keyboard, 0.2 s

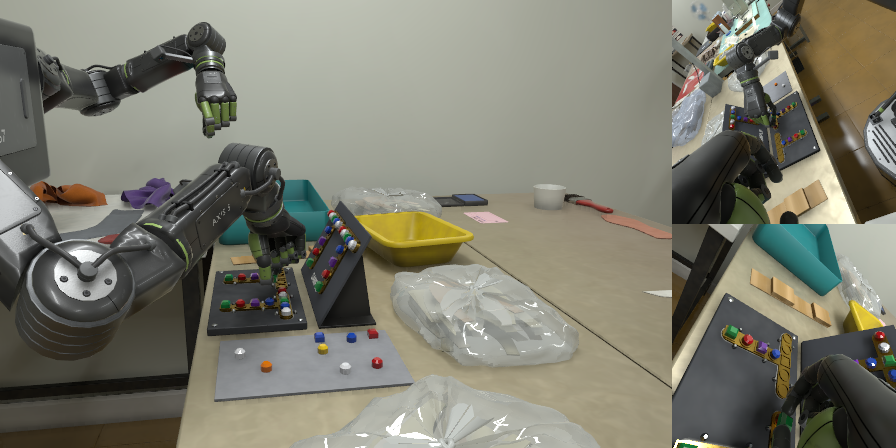R -99 301 848, 9 100 -2, 14 1 99, 2, tips 18 34 106, 18 59 108, 6 44 70, -10 41 62, -21 39 56. L -258 101 1159, 0 100 0, -31 -1 95, 17, tips 17 -25 106, 17 -70 108, 6 -44 74, -10 -40 66, -21 -39 59. Base. Camera 1098, 0 23 97, 100 0 0

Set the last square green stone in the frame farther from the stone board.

R> a6 f5 w41 q6 x1
